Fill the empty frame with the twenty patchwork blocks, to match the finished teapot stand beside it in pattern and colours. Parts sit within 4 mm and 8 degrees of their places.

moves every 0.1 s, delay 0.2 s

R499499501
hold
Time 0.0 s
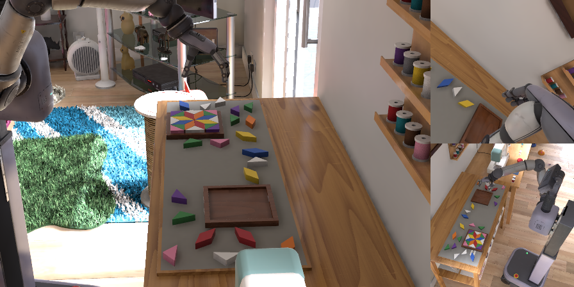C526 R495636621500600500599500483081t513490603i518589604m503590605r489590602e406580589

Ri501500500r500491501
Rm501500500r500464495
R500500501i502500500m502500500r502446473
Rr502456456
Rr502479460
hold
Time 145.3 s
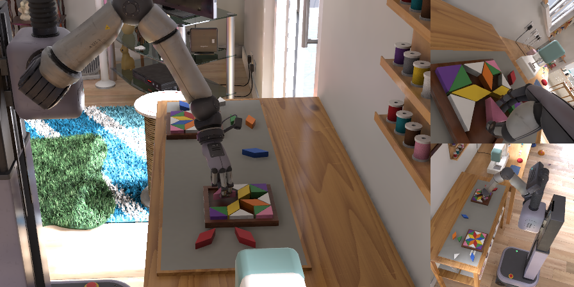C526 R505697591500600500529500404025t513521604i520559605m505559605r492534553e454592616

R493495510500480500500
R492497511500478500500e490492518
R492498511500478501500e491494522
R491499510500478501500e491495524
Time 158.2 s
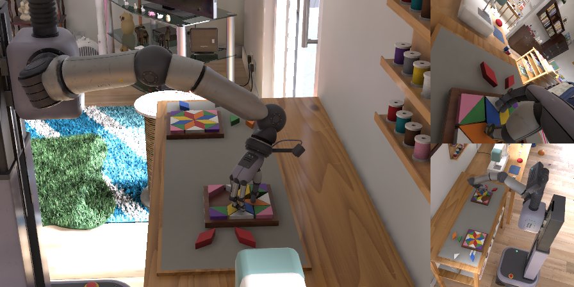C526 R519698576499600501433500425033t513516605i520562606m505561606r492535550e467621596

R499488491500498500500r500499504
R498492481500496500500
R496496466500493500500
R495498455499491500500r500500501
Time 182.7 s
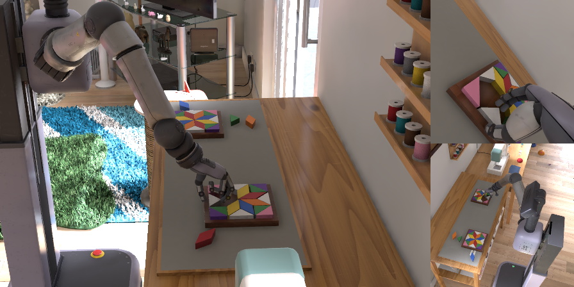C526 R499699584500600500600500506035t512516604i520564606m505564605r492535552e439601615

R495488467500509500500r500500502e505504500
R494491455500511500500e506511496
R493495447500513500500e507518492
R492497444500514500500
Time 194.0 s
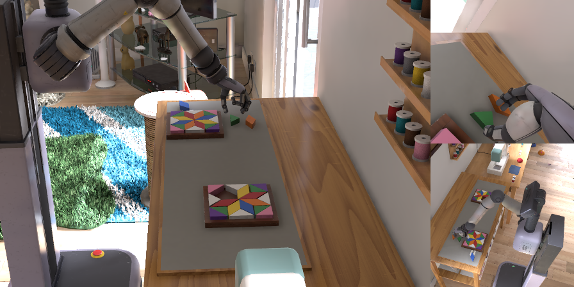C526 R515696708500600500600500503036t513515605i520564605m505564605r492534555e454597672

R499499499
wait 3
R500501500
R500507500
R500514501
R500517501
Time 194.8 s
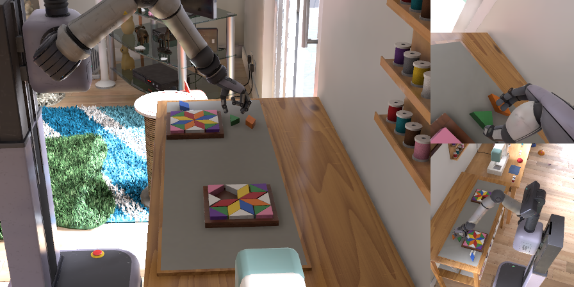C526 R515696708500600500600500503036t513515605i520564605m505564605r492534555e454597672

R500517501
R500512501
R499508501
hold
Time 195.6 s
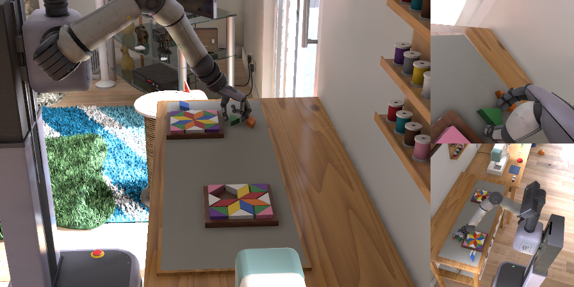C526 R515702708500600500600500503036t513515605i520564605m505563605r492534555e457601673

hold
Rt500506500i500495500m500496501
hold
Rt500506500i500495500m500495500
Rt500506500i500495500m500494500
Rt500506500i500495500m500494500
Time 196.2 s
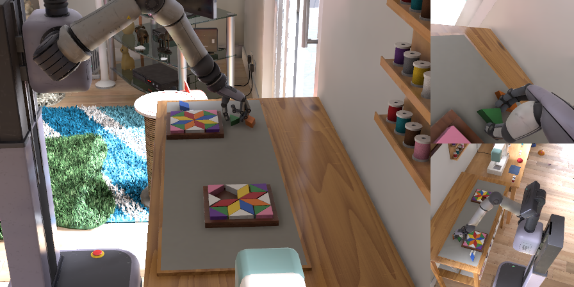C526 R515702708500600500600500503028t513519605i520560605m506560606r492534555e457601673

Rt500505500i500495500m500495500
Rt500503499i500498499m500499499
Rt500506498i500497499m500498499r500500499
R499498500r500500497
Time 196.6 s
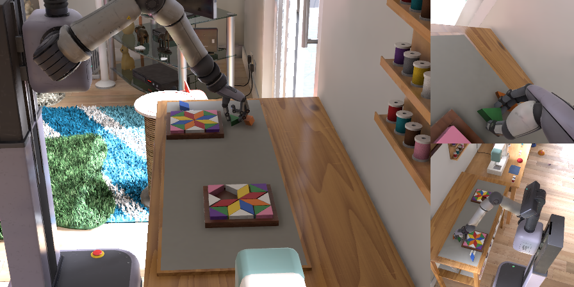C526 R515702708500600500600500503020t513523605i520556606m506556606r492534555e457601673

R499495500
R500488500
R500481500m499497499r500500498
R499476494500501500500
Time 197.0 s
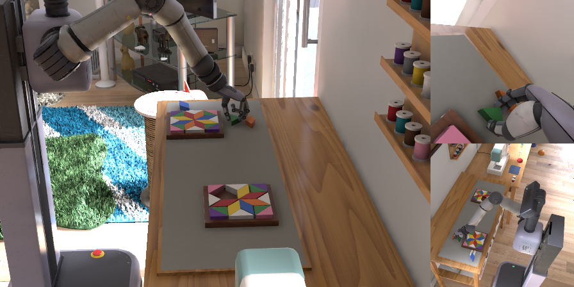C526 R515702708500600500600500503020t513523605i521556605m506556606r492534553e457601673

R497474482500504501500
R496477465500507502500
R495483447500510504500t501505499r500501499
R494488435500512505500
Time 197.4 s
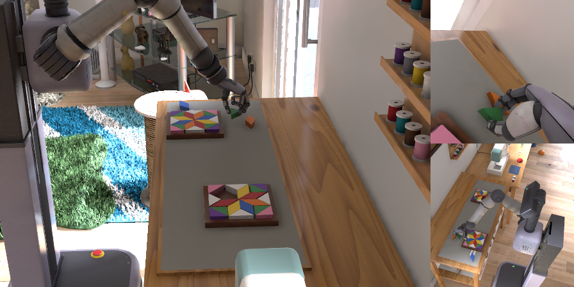C526 R515695706500600500600500501020t513524605i521556605m505556605r492534551e454597672

R493492428500514506500
R492494426500515506500
R492494425501515506500
R492495425501515506500
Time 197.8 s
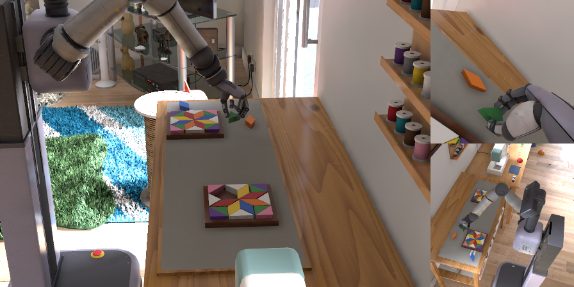C526 R513691686495600501599505489020t513524605i521556605m505556605r492535550e451591661

R492496425501515506500
R492497425501515506500
R492498425502514506500
R492498425502514506500
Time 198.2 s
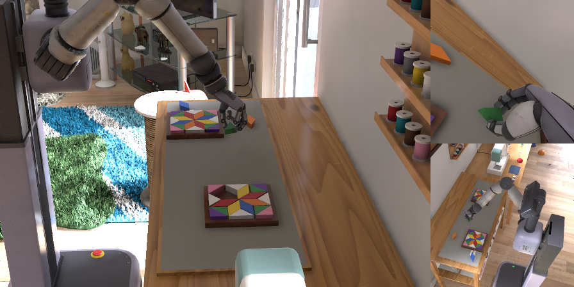C526 R511690662489599504596512473020t513524605i521556605m505556605r492535550e447589646

R492499425502514506500e481510453
R491500425502515506500
R492500425502515505500
R492501425503515505500
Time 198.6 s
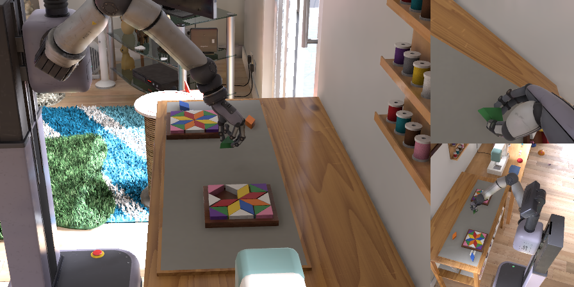C526 R509690639483598508589519459020t513524605i521556605m505556605r492535550e442591630

R492501425503515505500
R492503426503514505500
R492503430503514505500e487523471
R493506439502512504500
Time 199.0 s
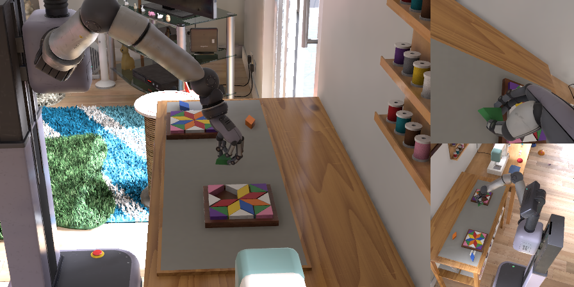C526 R507690615480597514580525446020t513524605i521556605m505556605r492535550e436597616

R494511452502509503500
R496513467501506502500
Rt499505499i499497499m501497499
hold
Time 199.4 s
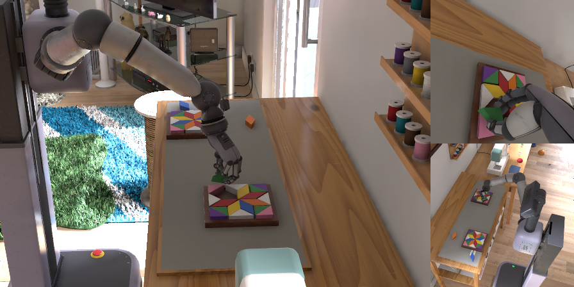C526 R505692597478595520572530437020t513524605i521556605m505556605r492535550e433604608

hold
hold
hold
hold
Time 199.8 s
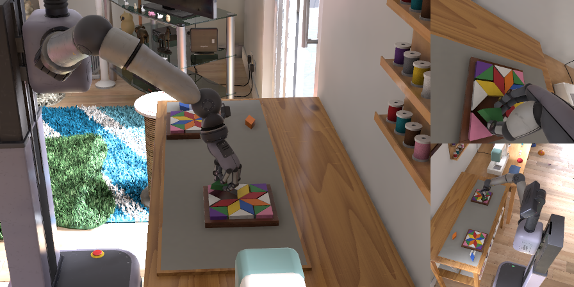C526 R505694593477595521570531436020t512523605i520555605m506556605r492535550e433607606

hold
R499499502
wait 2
Rt501505499
R500499501
hold
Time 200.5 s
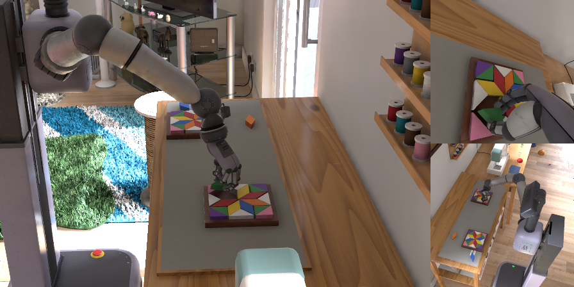C526 R505694594478595520570530436020t512523605i520555605m506556605r492535550e433606606

hold
R499504502500501500500
R499509502
R499512502499501500500
R500512501
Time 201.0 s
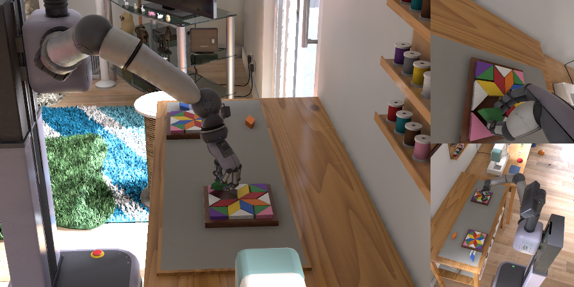C526 R505694594478595521570530436020t512523605i520555605m506556605r492535550e433607607

R500510501
R499507501
R499504501
hold
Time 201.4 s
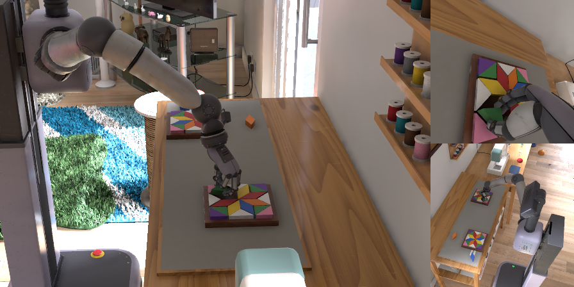C526 R505698594478595520570530435020t512523605i520555605m506556605r492535550e435608607

hold
hold
hold
Rt501503500i499499500m500499500
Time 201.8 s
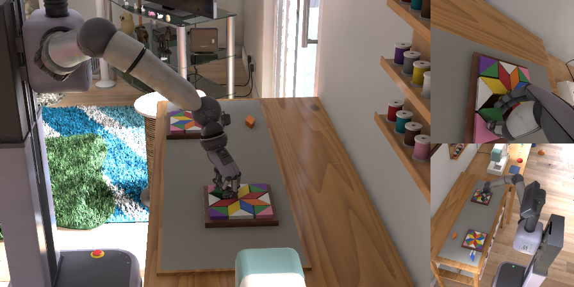C526 R505700594478595520570530435020t512523605i520555605m506556605r492535550e435608607

R499499502t501500500i500499500m500499500
R495499505t500499500i500502500m500502500
R491499509t500497500i500503500m500503500
R491498509t500496500i500504500m500505500
Rt500492500i500508500m500508500r500500501
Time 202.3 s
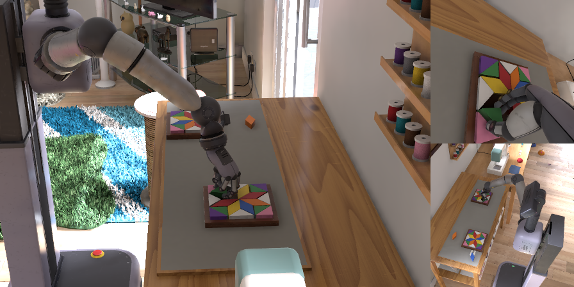C526 R504700595478595520570530435022t513522605i520557605m506557606r492535550e435608607

R496498504t500492500i499509500m500508499r500499503
R499496501i499508500m500506499r500499504
R500489499m500504499r500499504
R501482501i500500499m500500499
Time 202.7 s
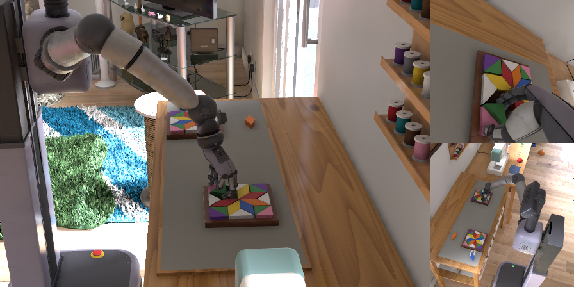C526 R503699596478595520570530435040t513514605i520567605m505567605r492534552e434606607

R498480511499498500500i500497500m500498500e494486505
R496482525499496499500e495480510
R492487542498493498500
R489491557498490497500i500499500
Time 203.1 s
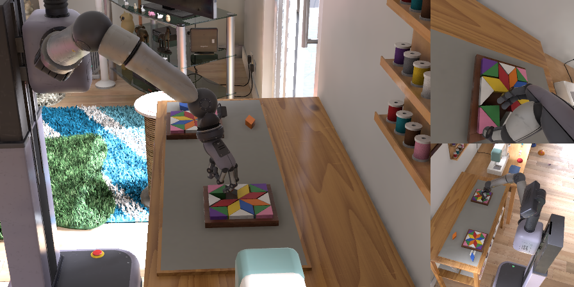C526 R503695597478596520570530435043t513513605i520568605m505568605r492534555e433605607

R487494566497489497500
R486496570498488497500e507469536
R485496571498488497500e509470541
R485497572498488496500e510473545
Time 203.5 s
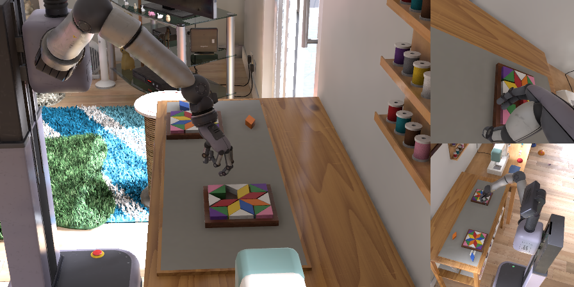C526 R500692614479597515577526442042t513512605i520567605m505567605r492534555e433596614

R485498572498488496500e510476546
R485499572498488496500e509480546
R485499572499488497500e509485543
R485499572499487497500e508489540
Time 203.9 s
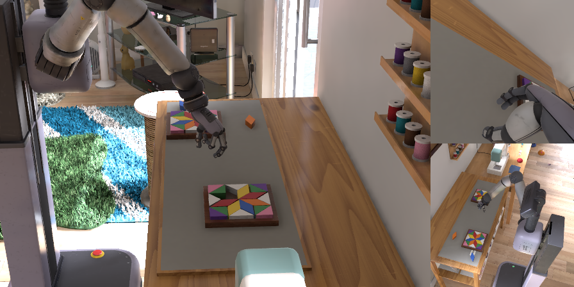C526 R495691636482598509585521452042t513512605i520567605m505567605r492534555e436587627

R485499571499487496500e508492536
R485500571499487496500e508495534
R485500572499488496500e509498534
R486501572499488496500
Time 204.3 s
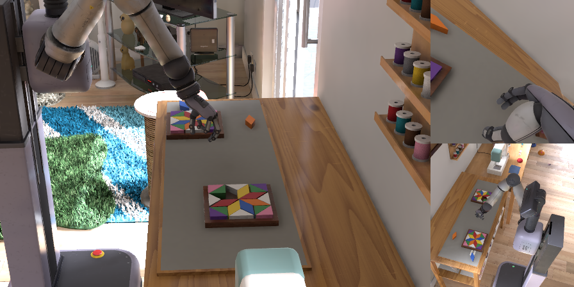C526 R491691657484599505592516464042t513512605i520567605m505567605r492534555e438583641

R486502572499488496500
R486502572499488496500
R486502572500488496500
R486503572500488496500
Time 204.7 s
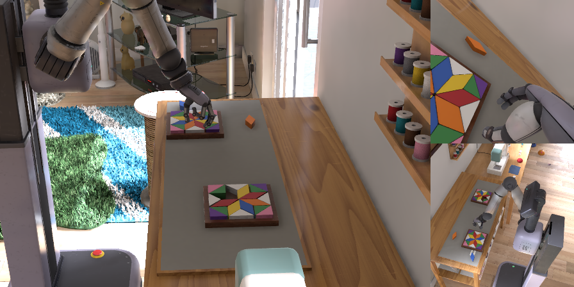C526 R487691679488599502596512476042t513512605i520567605m505567605r492534555e441582652

R486503572500487496500
R486504572500487495500
R485504572500487495500
R484504570501488496500
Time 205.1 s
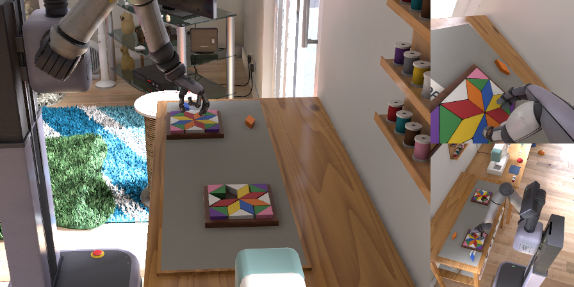C526 R483692701493600500599507489042t513512605i520567605m505567605r492534555e443584665

R484504568501488496500e510520530
R486505562501489496500e518526519
R489506551501491497500e519526513
R492507538501494498500e517524510
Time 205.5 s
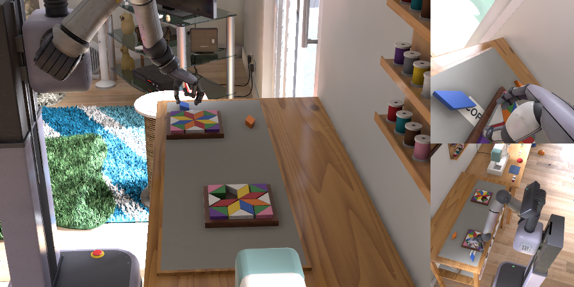C526 R478694723497600499600503502042t513512605i520567605m505567605r492534555e444588679

R495505524500496499500e512517506
R497503513500498499500
hold
hold
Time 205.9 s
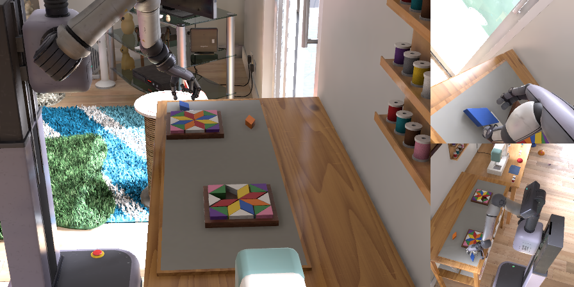C526 R476696735500600500600500509042t513512605i520567605m505567605r492534555e449595682

R499500500
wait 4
R500500499
hold
hold
hold
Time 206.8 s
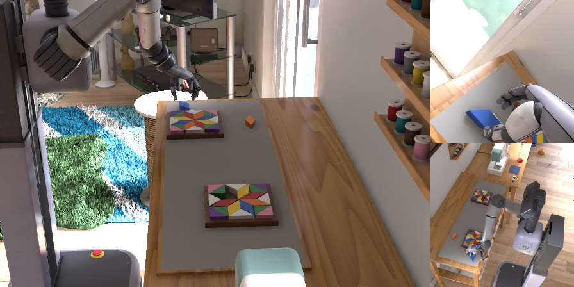C526 R476696735500600500600500509042t513512605i520567605m505567605r492534555e450596682

hold
R499507500e507508498
R500514500e513516497
R500518500e514519498
R500517500
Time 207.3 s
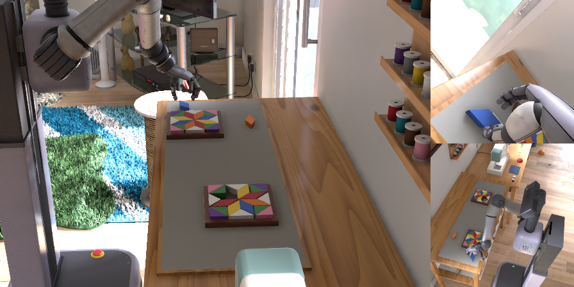C526 R476696735500600500600500509042t513512605i520567605m505567605r492534555e451597682

R500512500
R500507500
hold
hold
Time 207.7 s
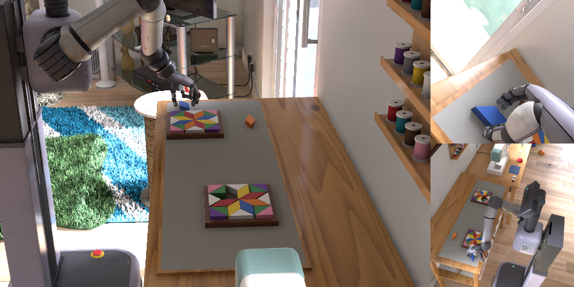C526 R476702735500600500600500509042t513512605i520567605m505567605r492534555e454602682

R499500501
R499500501
hold
hold
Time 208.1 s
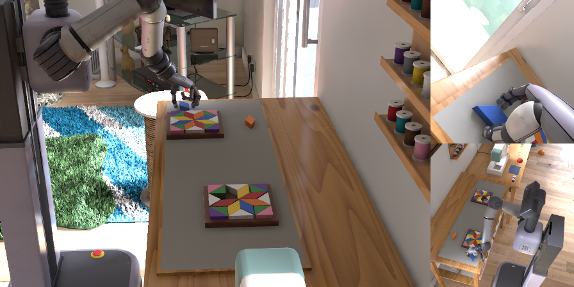C526 R476703735500600500600500509042t513512605i520567605m505567605r492534555e454603683

Rt500504499i500496500m500496500
Rt500505499i500495500m500495500
Rt500505500i500495500
Rt500504500i500495500m500495500
Rt500503500i500495500m500495500
